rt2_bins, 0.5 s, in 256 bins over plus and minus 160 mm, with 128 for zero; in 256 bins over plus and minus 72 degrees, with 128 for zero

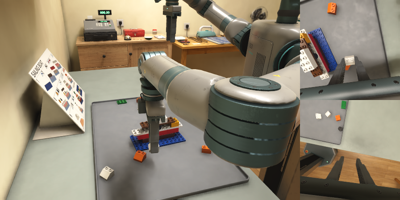R 421 -398 1092, 0 0 -100, 35 -94 0, 43. L 497 237 874, -1 0 -100, -15 99 0, 31. Camera 487 804 1295, 3 -91 -42, -100 -4 0

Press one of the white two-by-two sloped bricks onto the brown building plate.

0 128 128 128 128 128 128 170 148 58 155 129 128 146 255
